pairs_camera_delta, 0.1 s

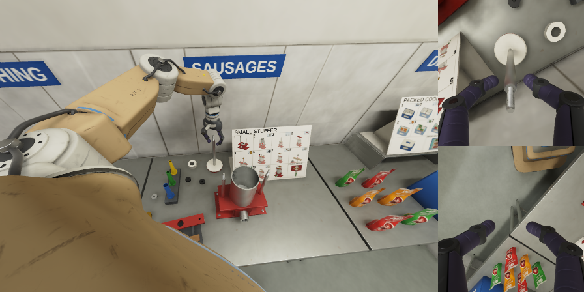R 409 278 187, 0 70 71, -64 -54 54, 40, tips 0 -29 146, 0 28 146. L -29 -22 746, 0 70 71, -91 -30 29, 32, tips 0 25 146, 0 -24 147. Base. Head 40 45. Camera 730, 0 -70 -71

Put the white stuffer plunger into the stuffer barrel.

R: position x=+0 y=+0 z=+0 rotation rx=+0.0 ry=-0.1 rz=+0.1 grip=+1 thumb thumb_x=+0 thumb_y=+0 thumb_z=+0 index index_x=+0 index_y=+0 index_z=+0 | L: position x=+0 y=+17 z=+18 rotation rx=+0.3 ry=+0.2 rz=-0.1 grip=-1 thumb thumb_x=+0 thumb_y=+0 thumb_z=+0 index index_x=+0 index_y=+0 index_z=+0 | base forward=+0 left=+0 turn_left=+0.0 | head pan=+0.0 tilt=+0.1
